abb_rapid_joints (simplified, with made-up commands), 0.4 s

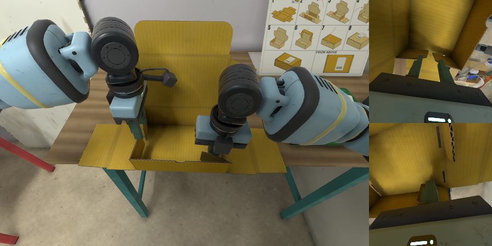R joints 102 28 -73 113 81 -97 84, 434 -71 849, -4 11 -99, -4 -99 -11, 0. L joints 114 30 -77 104 88 -100 -19, 486 111 903, -2 -1 -100, -100 3 2, 39. Torso joints 354. Base. Head 0 50. Camera 207 -1 1251, 64 0 -76, 0 -100 0
T_ROB_R: MoveAbsJ [101.7,28.3,-73.4,112.7,80.6,-97.1,83.5], v10, fine, tool0;
T_ROB_R: g_MoveTo 0.0;
T_ROB_L: MoveAbsJ [114.2,30.1,-77.4,104.0,88.0,-100.2,-18.8], v10, fine, tool0;
T_ROB_L: g_MoveTo 39.1;
Set_torso [354.1];
Set_base [0.0,0.0,0.0];
Set_head [-0.1,50.0];

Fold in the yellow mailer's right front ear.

T_ROB_R: MoveAbsJ [105.7,27.9,-71.3,110.4,85.1,-100.7,82.4], v100, fine, tool0;
T_ROB_L: MoveAbsJ [113.0,30.3,-78.4,103.5,87.1,-99.7,-19.4], v20, fine, tool0;
T_ROB_L: g_MoveTo 41.7;
Set_base [0.0,0.1,0.0];
